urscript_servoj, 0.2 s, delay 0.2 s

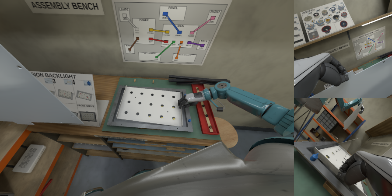R joints 7 60 -22 80 128 -59 -99, 391 -348 57, 16 36 -92, 33 86 39, 0, tips 16 41 123, 21 53 125, 5 52 124. L joints 86 56 -17 90 96 -107 22, 432 337 561, -1 -42 -91, -93 34 -15, 0, tips 15 -42 124, 20 -53 125, 4 -54 124. Torso joints 383. Base. Head -20 52. Camera 115 -26 612, 58 -21 -79, -34 -94 0
servoj([0.1285, 1.0529, -0.3815, 1.4042, 2.2419, -1.0309, -1.7195]) # right
rq_move(255) # right
set_thumb([0.016, 0.041, 0.123]) # right
set_index([0.021, 0.053, 0.125]) # right
set_middle([0.005, 0.052, 0.124]) # right
servoj([1.4975, 0.9846, -0.2885, 1.5699, 1.6716, -1.8630, 0.3830]) # left
rq_move(255) # left
set_thumb([0.015, -0.042, 0.124]) # left
set_index([0.020, -0.053, 0.125]) # left
set_middle([0.004, -0.054, 0.124]) # left
set_torso([0.383])
set_base([0.000, 0.000, 0.0000])
set_head([-0.3476, 0.9059])

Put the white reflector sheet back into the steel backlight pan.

servoj([0.2675, 1.1304, -0.5680, 1.5696, 1.9133, -0.9031, -1.3339]) # right
set_thumb([0.021, 0.066, 0.111]) # right
set_index([0.020, 0.032, 0.115]) # right
set_middle([0.005, 0.039, 0.117]) # right
servoj([1.4993, 0.9842, -0.2888, 1.5690, 1.6718, -1.8639, 0.3833]) # left
set_thumb([0.018, -0.066, 0.112]) # left
set_index([0.019, -0.033, 0.115]) # left
set_middle([0.004, -0.045, 0.120]) # left
set_base([0.000, 0.000, -0.0002])
set_head([-0.3457, 0.9057])
